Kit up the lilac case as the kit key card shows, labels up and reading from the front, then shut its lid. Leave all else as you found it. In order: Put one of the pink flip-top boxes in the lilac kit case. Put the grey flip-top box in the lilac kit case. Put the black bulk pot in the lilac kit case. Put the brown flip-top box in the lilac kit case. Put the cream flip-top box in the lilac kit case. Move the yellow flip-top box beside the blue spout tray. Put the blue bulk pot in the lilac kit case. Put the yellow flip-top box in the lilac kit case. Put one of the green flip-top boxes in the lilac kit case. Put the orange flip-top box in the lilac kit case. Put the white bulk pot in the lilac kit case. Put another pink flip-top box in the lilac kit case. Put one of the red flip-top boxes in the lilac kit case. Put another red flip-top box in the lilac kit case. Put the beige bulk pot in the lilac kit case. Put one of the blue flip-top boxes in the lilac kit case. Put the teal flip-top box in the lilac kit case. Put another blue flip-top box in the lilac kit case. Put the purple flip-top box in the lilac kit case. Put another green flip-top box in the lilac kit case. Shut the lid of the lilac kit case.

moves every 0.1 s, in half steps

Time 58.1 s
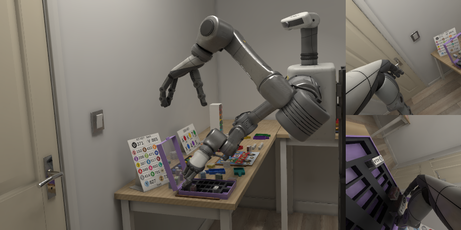C509 R507641661447583519461497408036t513514634i515583635m507548568r489547560e588597750 L508538551500600500593500464104t509510633i525388635m507387635r489387631e580544495

R503496501t500500499i500501500
Rt500499500i500501500
R503492501t499496500i500504500
R503486501
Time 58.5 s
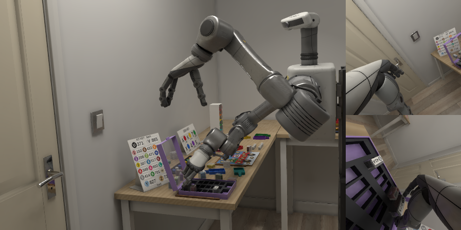C509 R507641661447583520461497408038t512512634i516585635m507548568r489547560e588597750 L508538551500600500593500464104t509510633i525388635m507387635r489387631e580544495

R503474501t500498500m500500501
R502460499t500501500i500502500m500499506r500498505
R504438511501502497500t500503500r500497507
R508412531501508496500m500500507r500497507e476436531
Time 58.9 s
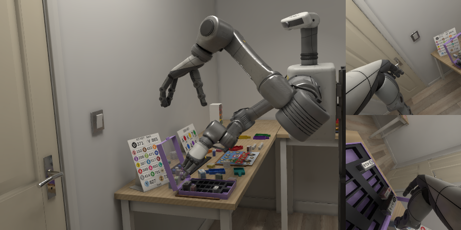C509 R508630663448583520460498408040t512512634i516588635m507547574r489544566e585592752 L508538551500600500593500464104t509510633i525388635m507387635r489387631e580544495

R512402557501516491500m500500506r500499506e483424545
R518410580501524485500m500500505
R522426598502530480500m500500504r500500503
R525436608501536477500
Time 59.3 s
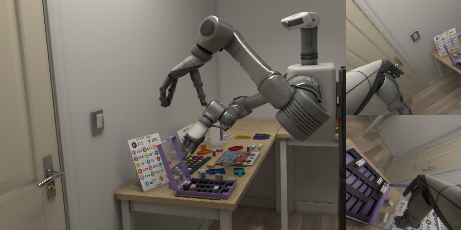C509 R512613681462588529444503417039t512513634i516588635m507547580r489543571e585577763 L508538551500600500593500464104t509510633i525388635m507387635r489387631e580544495

R529448613500542475500
R530458618498546475500
R533470620496550474500
R535476621493554473500
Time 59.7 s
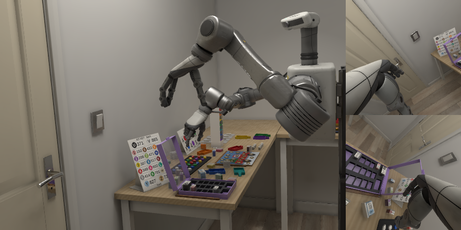C509 R518605702486593534424512436039t512513634i516588635m507547580r489543571e593567774 L508538551500600500593500464104t509510633i525388635m507387635r489387631e580544495

R539484624491556473500e554458548
R542490623490558476500e562462547
R547496624489562478500
R551502622486564482500
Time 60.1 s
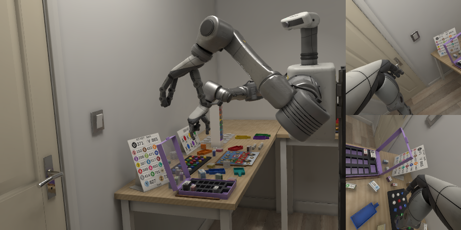C509 R530603731519595524406524477039t512513634i516588635m507547580r489543571e606559784 L508538551500600500593500464104t509510633i525388635m507387635r489387631e580544495

R552508620484564484500
R555512617486564488500
R558514612487564492500
R560518607486564496500
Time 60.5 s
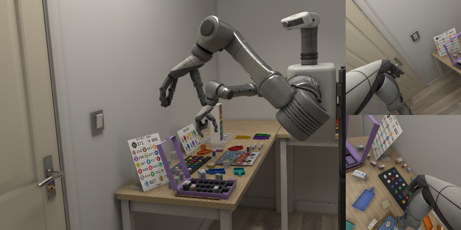C509 R542606754532595500407531519039t512513634i516588635m507547580r489543571e626555792 L508538552500600500593500464104t509510633i525388635m507387635r489387631e580544495

R563520601489564499500
R566524598492566501500e588474513
R569526593494564502500e585470508
R569526589497564503500e579468504
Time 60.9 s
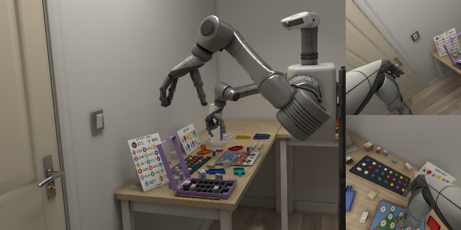C509 R555611774526594479426533558039t512513634i516588635m507547580r489543571e646550795 L508538552500600500593500464104t509510633i525388635m507387635r489387631e580544495

R570528584501564504500e571472500
R570530578506564504500
R570530574508562504500
R572532571509562501500
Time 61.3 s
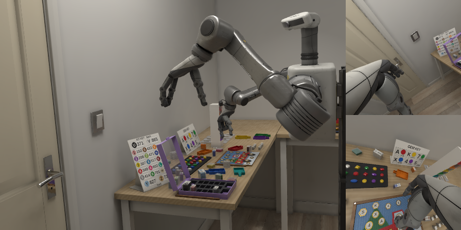C509 R570618791511596473460529587039t512513634i516588635m507547580r489543571e661544794 L508538552500600500593500464104t509510633i525388635m507387635r489387631e580544495

R571532567512562498500
R569532564515562495500
R570534559516560491500
R571534555517560488500
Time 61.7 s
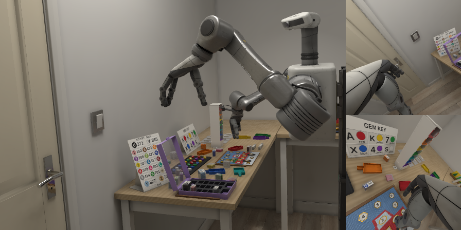C509 R582624803504598479498521598039t512513634i516588635m507547580r489543571e667542793 L508538552500600500593500464104t509510633i525388635m507387635r489387631e580544495

R567534552516558484500
R564534548515556482500
R561532543514552479500
R554528535512544479500
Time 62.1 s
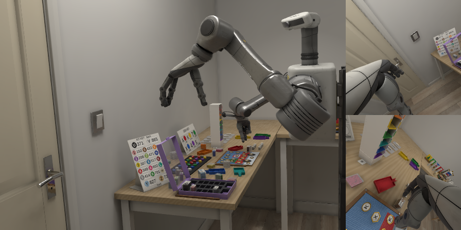C509 R598632815510599488544507590039t512513634i516588635m507547580r489543571e666548793 L508538552500600500593500464104t509510633i525388635m507387635r489387631e580544495

R542524526508536480500
R531522517506526485500
R518516511503516491500
hold
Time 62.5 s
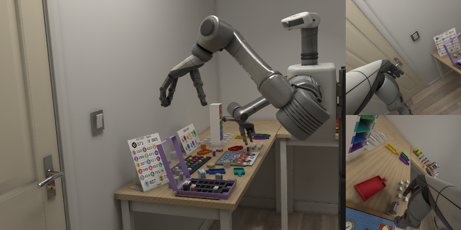C509 R604636819516598489558500581039t512513634i516588635m507547580r489543571e663554793 L508538552500600500593500464104t509510633i525388635m507387635r489387631e580544495

hold
hold
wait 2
R501500497
hold
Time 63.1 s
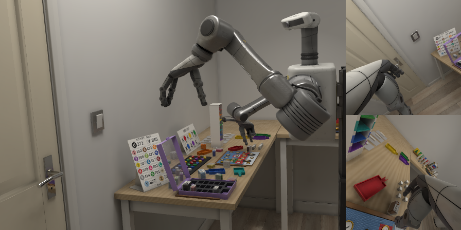C509 R604636819517598489559499581039t512513634i516588635m507547580r489543571e662554793 L508538552500600500593500464104t509510633i525388635m507387635r489387631e580544495

R501500497
hold
hold
R504510499i500498500
R506522498500502500500t500503500i500495500
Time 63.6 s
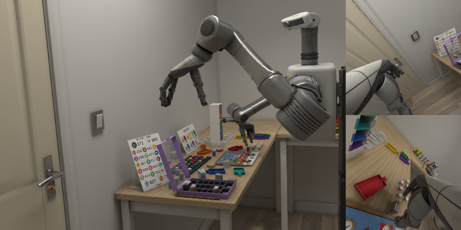C509 R604638818517598489559499581038t512513634i516587635m507547580r489543571e662555793 L508538552500600500593500464104t509510633i525388635m507387635r489387631e580544495

R504526499e489516499
R502524499i500496500e489514499
R502518499t500502500
R502512499t500502500
